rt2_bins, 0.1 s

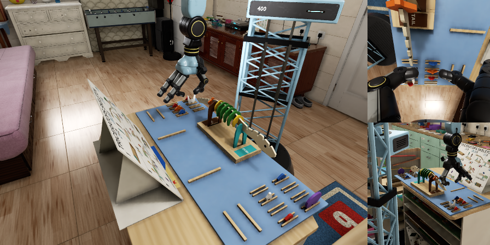R 472 -254 907, 4 -3 -100, 83 -56 5, 44, tips 0 -34 158, 30 123 158, 0 32 160, -30 125 157. Base. Camera 1263 129 1348, -74 -38 -56, -46 89 -1

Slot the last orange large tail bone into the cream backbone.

0 125 116 119 129 130 129 182 128 128 128 128 128 128 128 128 128 128 128 128 128 128 128
